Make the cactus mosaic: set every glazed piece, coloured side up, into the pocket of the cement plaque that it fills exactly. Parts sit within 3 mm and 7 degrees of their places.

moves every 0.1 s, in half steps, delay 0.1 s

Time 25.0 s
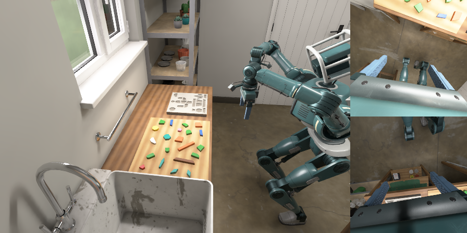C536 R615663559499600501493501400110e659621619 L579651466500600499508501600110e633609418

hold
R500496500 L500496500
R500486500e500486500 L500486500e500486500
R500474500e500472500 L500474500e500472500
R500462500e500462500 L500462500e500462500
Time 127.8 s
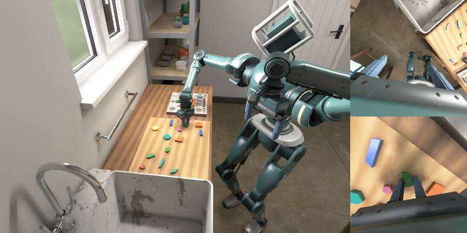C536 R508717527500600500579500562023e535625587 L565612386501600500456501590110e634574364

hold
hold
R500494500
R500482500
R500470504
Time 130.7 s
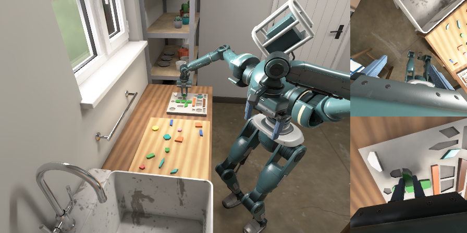C536 R508708608500600500599500486022e577623605 L565612386501600500456501590110e634574364

hold
R500502500
hold
R500500500
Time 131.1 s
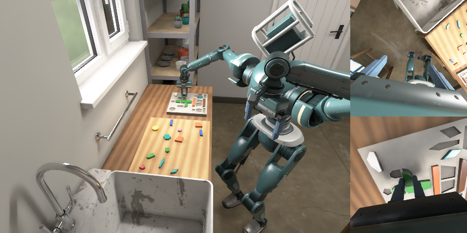C536 R508708608500600500599500486022e577623605 L565612386501600500456501590110e634574364

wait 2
R501506502
R501512502
R500516500
R500518500500498500500
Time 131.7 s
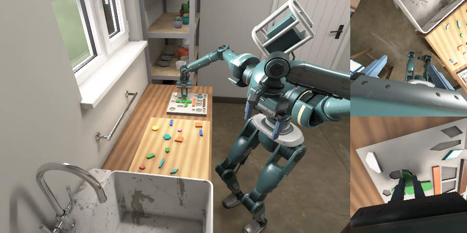C536 R508710608500600500599500486022e576623605 L565612387501600500456501590110e634574364

R500516500
R498514501
R500510500
R500508500
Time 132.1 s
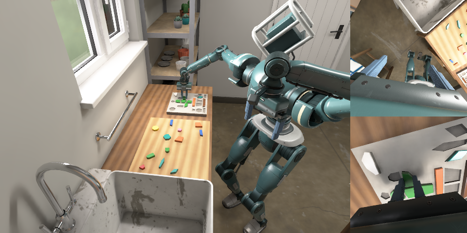C536 R508713608500600500599500487022e575623605 L565612386501600500456501590110e634574364

R500508500
R500508500
R500506500
hold
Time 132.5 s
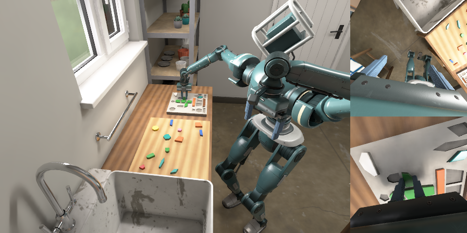C536 R508715608500600500599500486022e574623605 L565612386501600500456501590110e634574364

hold
R500502500500500500521
hold
hold
hold
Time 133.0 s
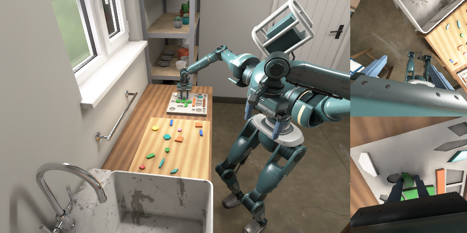C536 R508715608500600500599500486038e574623605 L565612387501600500456501590110e634574364

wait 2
R500498500
R500488500e512506501
R500476500
R496466493500498500500
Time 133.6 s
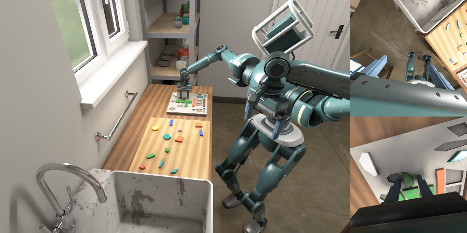C536 R508714608500600500599500487043e574624605 L565612387501600500456501590110e634574364

R489462483500494500500
R479472466500488500500
R472488452500482500500
R461496435500474500500
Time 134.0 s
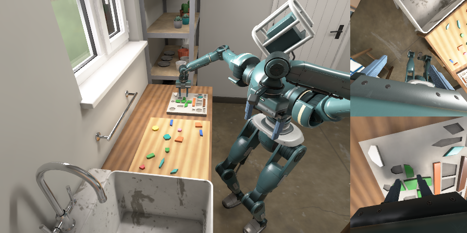C536 R506707604500600500600500491043e575623605 L565612386501600500456501590110e634574363

R456500424500470500500
R452500417500468500500e441506485
R449500411497466499500
R448500412497466499500
